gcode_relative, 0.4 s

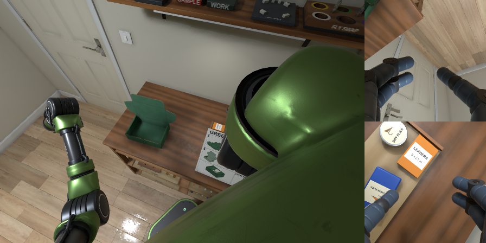R 310 -673 911, 33 29 -90, 91 -34 23, 70, tips 0 -44 145, 12 43 147, -12 43 147. L 706 80 1130, 39 -10 -92, 24 97 0, 30, tips 0 24 145, 12 -23 146, -12 -23 146. Base. Head -41 57. Camera 87 -50 1772, 40 -35 -84, -66 -75 0

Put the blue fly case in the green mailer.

T1 G91 G1 X-41.4 Y-20.9 Z-12.8 A-4.5 B10.8 C-20.4 S70.1
T2 G91 G1 X0.0 Y0.0 Z0.0 A0.0 B0.0 C0.0 S30.3
